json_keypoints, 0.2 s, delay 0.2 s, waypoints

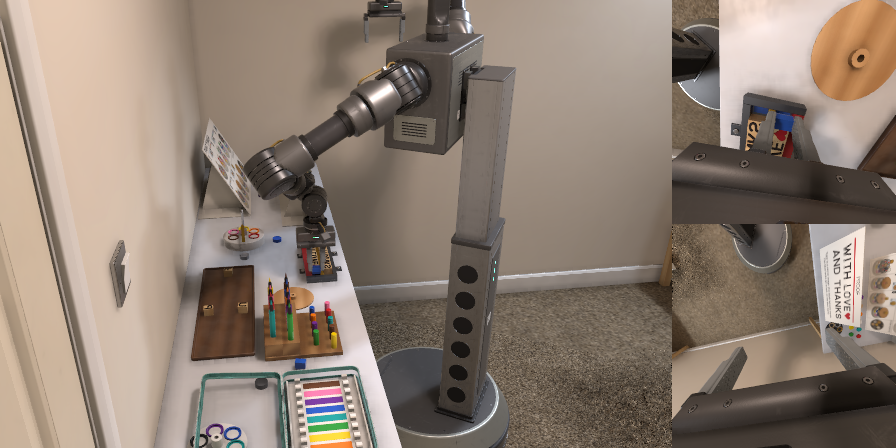R 343 -352 1389, 0 0 -100, 84 54 0, 110. L 289 295 828, 0 0 -100, 84 54 0, 24. Base. Camera -449 1698 1706, 39 -82 -42, -90 -43 -1
{"right": {"points": [342.8, -351.6, 1509.0, 287.9, -386.9, 1389.2, 397.7, -317.3, 1388.9]}, "left": {"points": [289.5, 294.2, 948.0, 307.9, 306.5, 828.1, 271.0, 283.0, 828.0]}, "base": [0.0, 0.0, 0.000]}

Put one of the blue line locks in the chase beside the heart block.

{"right": {"points": [342.3, -351.0, 1509.3, 287.4, -386.4, 1389.5, 397.2, -316.8, 1389.2]}, "left": {"points": [289.1, 295.4, 937.3, 297.9, 300.2, 817.3, 281.2, 289.3, 817.3]}, "base": [0.4, 0.1, -0.001]}
